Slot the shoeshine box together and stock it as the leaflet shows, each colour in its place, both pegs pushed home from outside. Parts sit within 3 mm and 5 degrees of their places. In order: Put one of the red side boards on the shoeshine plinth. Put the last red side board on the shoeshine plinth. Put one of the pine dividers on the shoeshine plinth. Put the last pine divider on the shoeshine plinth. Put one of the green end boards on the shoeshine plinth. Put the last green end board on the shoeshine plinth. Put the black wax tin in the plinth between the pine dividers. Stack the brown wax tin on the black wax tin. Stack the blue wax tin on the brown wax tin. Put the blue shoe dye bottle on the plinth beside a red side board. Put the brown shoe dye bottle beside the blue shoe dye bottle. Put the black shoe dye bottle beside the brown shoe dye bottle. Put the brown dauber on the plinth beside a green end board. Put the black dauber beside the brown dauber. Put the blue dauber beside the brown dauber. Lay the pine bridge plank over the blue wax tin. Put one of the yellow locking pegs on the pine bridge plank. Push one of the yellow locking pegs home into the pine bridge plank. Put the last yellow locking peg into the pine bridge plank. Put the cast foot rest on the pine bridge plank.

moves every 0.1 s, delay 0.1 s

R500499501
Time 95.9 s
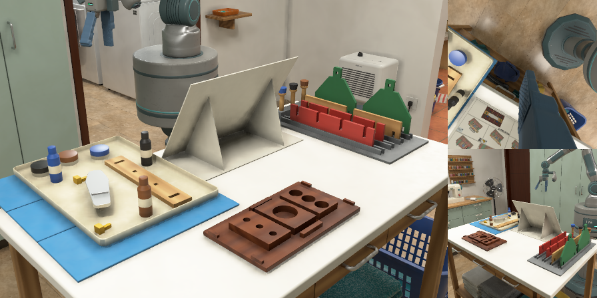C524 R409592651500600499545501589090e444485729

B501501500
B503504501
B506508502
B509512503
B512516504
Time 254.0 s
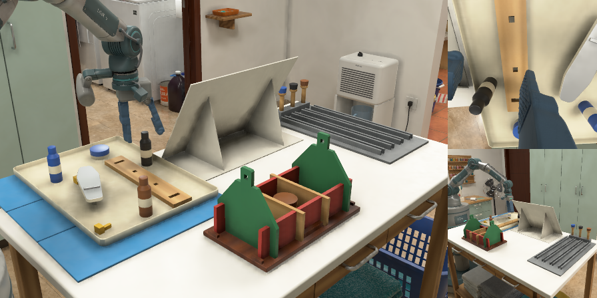C524 R434632562500600500410500456068e404522484

R458498535500482501500
R459499537500482500500
R460500537501482500500
R462504536501482501500
R467513532500484501500
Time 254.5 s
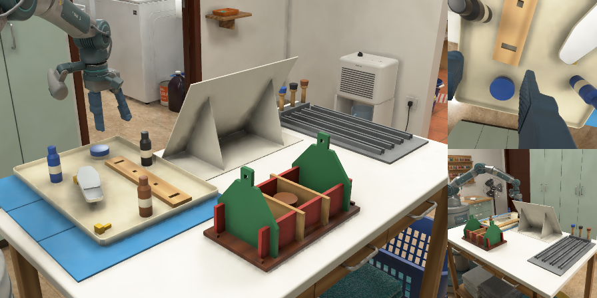C524 R409633583500600500432500426068e394536495

R478530522500489500500
R488540511501495500500
R496536503
R499525499
R500511498501500500500
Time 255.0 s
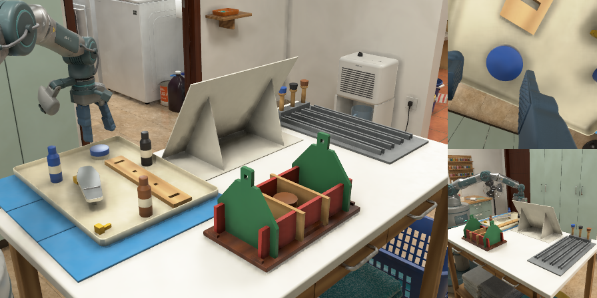C524 R403649590500600499441499420068e391551502

R500502498
hold
hold
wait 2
R501498497
R502498497
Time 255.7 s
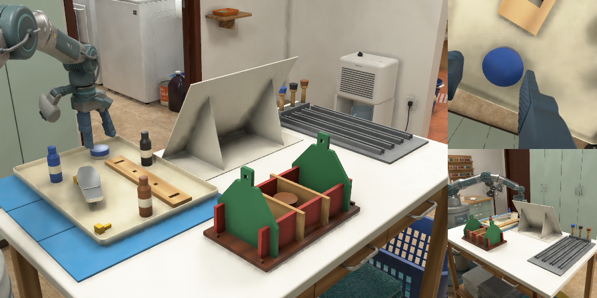C524 R403651590500600500441500420068e391551502

hold
hold
hold
R499502497
R498507495
R499512496
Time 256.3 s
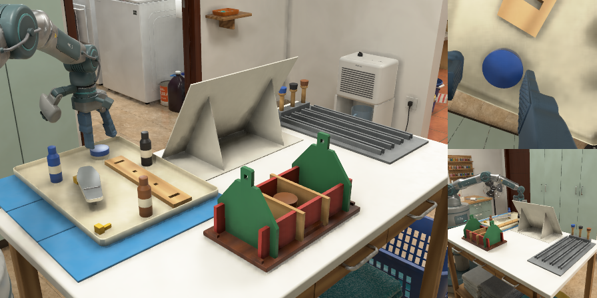C524 R403652589500600500441500420068e391551502

R500514498
R501512500
R502507501
R501502500
hold
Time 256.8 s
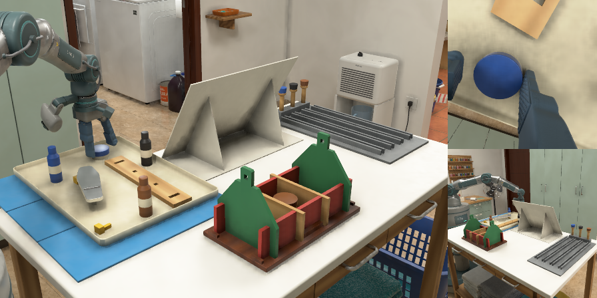C524 R403658590500600500441500420068e391556503

hold
R500498498501500500460
R500498498501500500460
R500498498500500500460
R500499499
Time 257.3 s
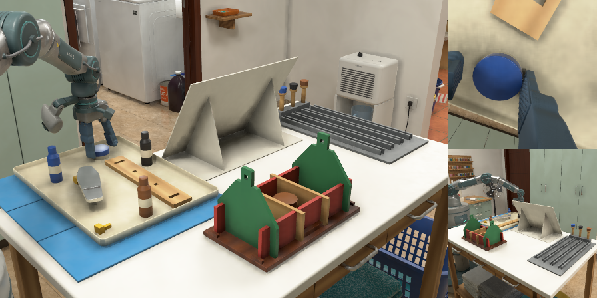C524 R403659589500600500441500420062e391555503

R500499499500500500460
R500499498500500500490
R500497498500500500490
R500489498500500500490
R501477497
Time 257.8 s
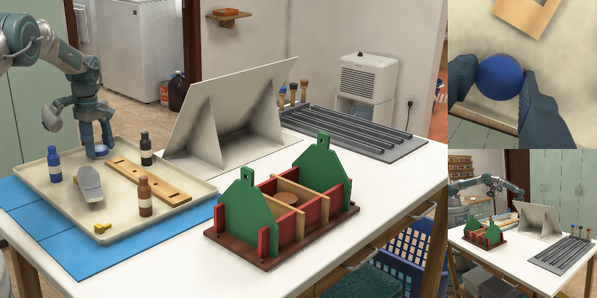C524 R403657590500600500441500419054e391554503

R506467490
R512463481
R520466471
R527471464500501500500
R531475460500503500500
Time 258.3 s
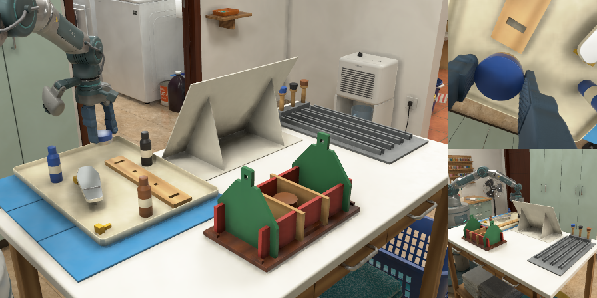C524 R412641579500600501440501420054e395534494

R533477461499504500500
R534480462499505500500
R536482463499507500500
R539484464499509500500
R541486466499511500500
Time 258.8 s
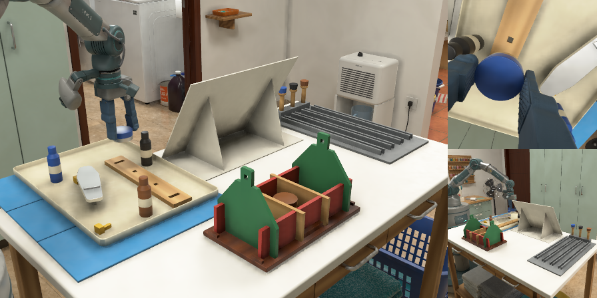C524 R431632560500600501431500427054e404519481

R543490468499513499500
R545494470500515499500
R547497472500517499500
R548499473500518500500
R547500475500518500500
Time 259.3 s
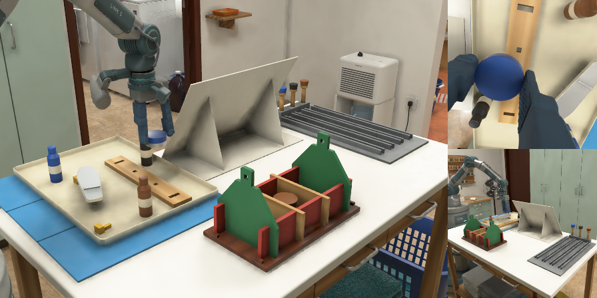C524 R455629545500600500414500450054e416516473

R547501475500519499500
R547501475499519499500
R548501475500518499500
R548502474500518499500
R548502474500519499500
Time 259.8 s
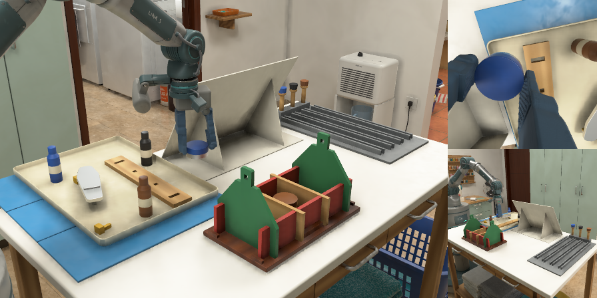C524 R481631532500600500402500482054e429519468

R547502475500519499500
R547502475500518499500
R547503475500518499500
R548503475500519499500
R547503475500519499500
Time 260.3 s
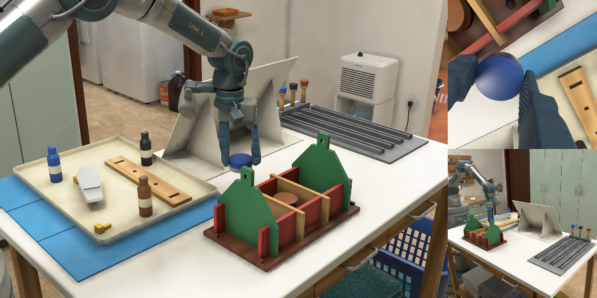C524 R507633519500600500402500517054e443527462

R546503476500518499500
R542506478500516499500
R535509481500513499500
R521515488500508499500
R508518495500504499500
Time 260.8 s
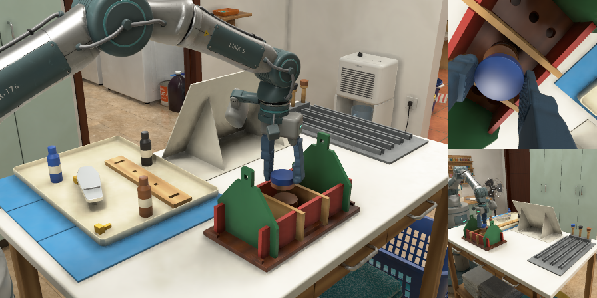C524 R528638509500600500409499542054e454540458

R500513499
hold
R498498500
hold
hold
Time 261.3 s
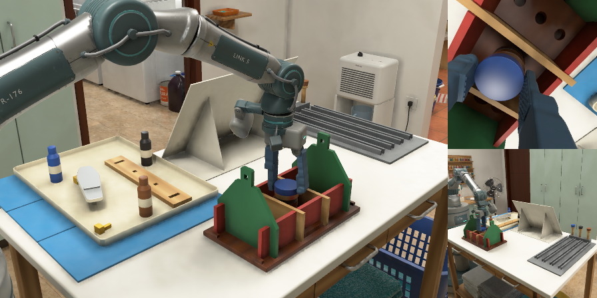C524 R528642509500600500410500543054e455541458

hold
R498498500
R497498501
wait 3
R498499500
R498500500
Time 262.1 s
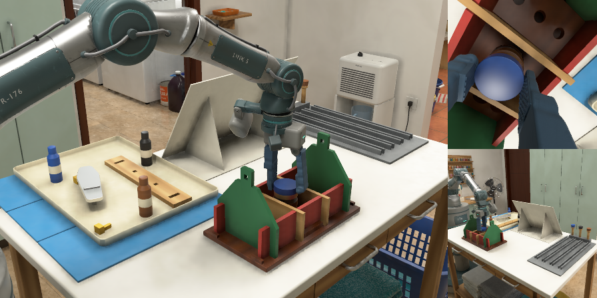C524 R528642509500600500410500543054e455541459

R498502500
R499503499
R499503499
R499503499
hold
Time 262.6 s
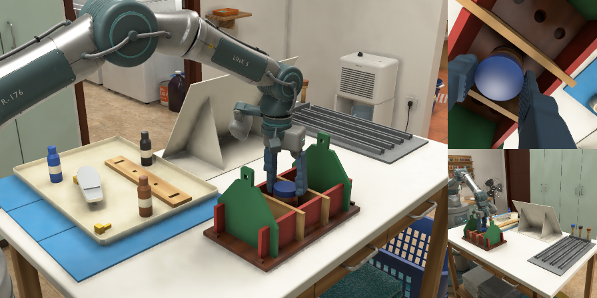C524 R528644509500600500410500543054e455542459

R498500500
hold
hold
R499499500500500500514
R499499499500500500509
hold
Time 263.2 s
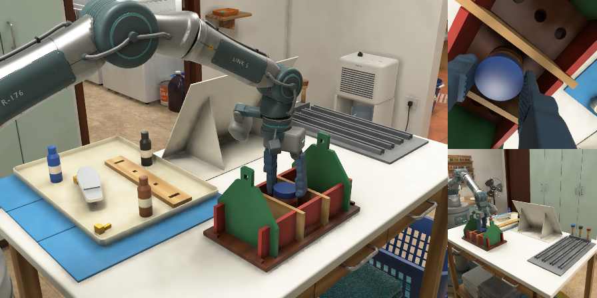C524 R528644509500600500410500543054e455543459

hold
R498498500
R497497501
R497494501
R497486500
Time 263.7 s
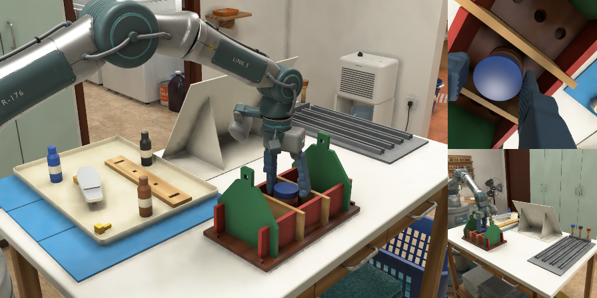C524 R527644510500600500410500543063e455542459

R498477499
R499463500
R499453500
R499447500
R498448498500500500470
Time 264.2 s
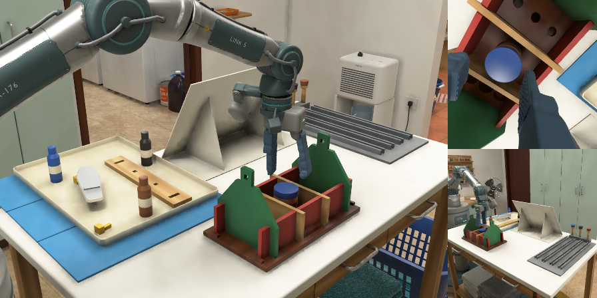C524 R527627510501600500410500543063e451533457

R497450494
R495454486
R490469472
R485484460
R483495453
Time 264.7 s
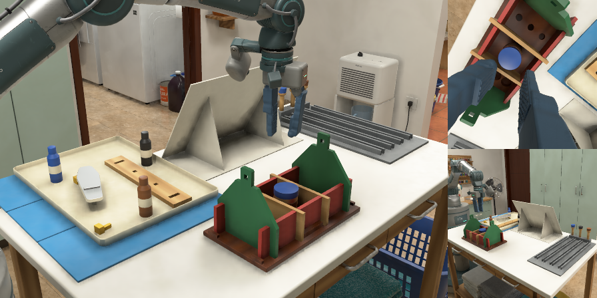C524 R524605499501600501410500543033e445518448

R483500451
R483503450
R483502450
R483502450
R482502450
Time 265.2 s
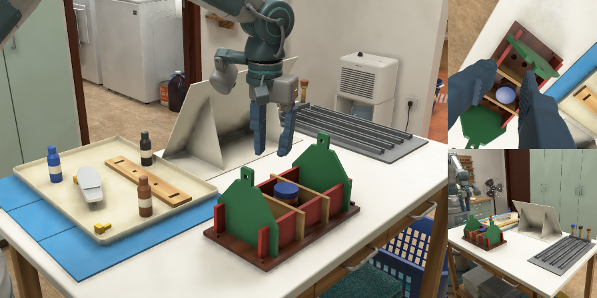C524 R517607475501600501410500543033e437504434

R482503451
R483502453
R486501462
R490501473
R494500487
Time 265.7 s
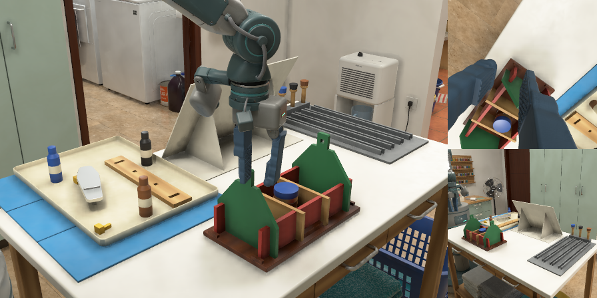C524 R509608451501600501410500543033e430496423

R497499496
hold
hold
B500501499
B499506498
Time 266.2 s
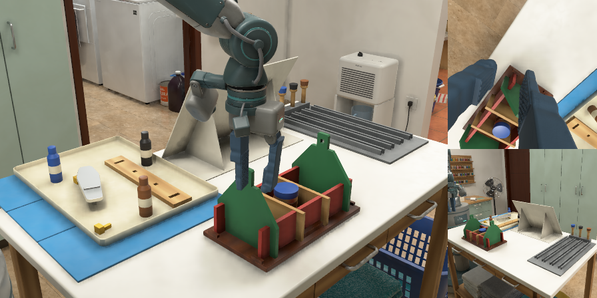C524 R509609449501600500410500543033e430496423

B497513495
R497498501 B496520492
B495527490
B494533488
B493539485
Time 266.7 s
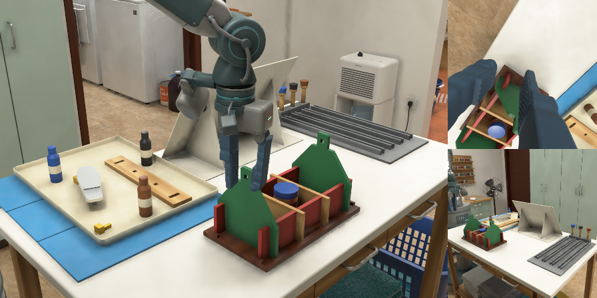C524 R502609451501600500411500546033e421496428

B492545483
B491551481
B490556479
B490560477
B489563476
